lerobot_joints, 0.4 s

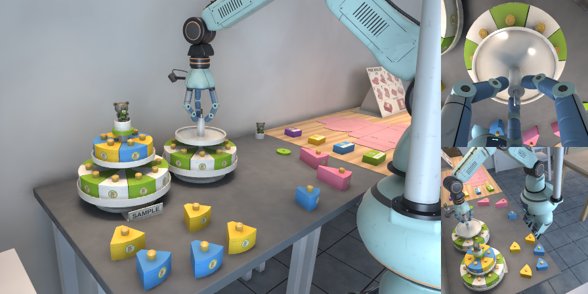R joints -19 36 77 -4 61 111, 541 181 187, -2 -3 -100, -1 -100 3, 24, tips 0 -18 145, 17 10 145, -20 11 147. Torso joints 273. Base. Camera -232 819 455, 68 -65 -34, -67 -74 5
{"j1.pos": -18.7, "j2.pos": 36.0, "j3.pos": 77.3, "j4.pos": -4.1, "j5.pos": 60.7, "j6.pos": 111.0, "grip.pos": 17, "thumb_x.pos": 0.0, "thumb_y.pos": -17.7, "thumb_z.pos": 145.3, "index_x.pos": 17.4, "index_y.pos": 9.6, "index_z.pos": 145.5, "middle_x.pos": -20.1, "middle_y.pos": 10.9, "middle_z.pos": 146.5, "t1.pos": 273.0, "forward.pos": 0.0, "left.pos": 0.0, "turn_left.pos": 0.0}

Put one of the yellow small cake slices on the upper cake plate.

{"j1.pos": -18.4, "j2.pos": 34.2, "j3.pos": 77.4, "j4.pos": -3.2, "j5.pos": 61.6, "j6.pos": 110.2, "grip.pos": 25, "thumb_x.pos": 0.0, "thumb_y.pos": -25.9, "thumb_z.pos": 146.3, "index_x.pos": 22.9, "index_y.pos": 13.7, "index_z.pos": 146.6, "middle_x.pos": -23.0, "middle_y.pos": 13.4, "middle_z.pos": 146.5, "t1.pos": 273.0, "forward.pos": 0.0, "left.pos": 0.2, "turn_left.pos": 0.0}
